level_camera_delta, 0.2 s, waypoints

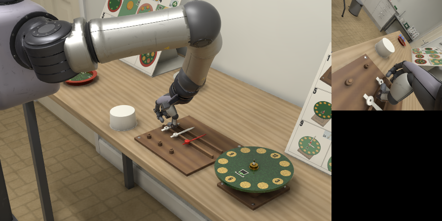R -26 717 1272, -1 100 1, -60 -2 80, 11, tips 14 23 90, 15 56 92, 5 36 62, -8 34 55. Base. Camera 747, -2 47 88, 100 4 0

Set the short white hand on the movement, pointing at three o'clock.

R500508500500500500499t500499500i500501500m500500500r500500500 B500500500
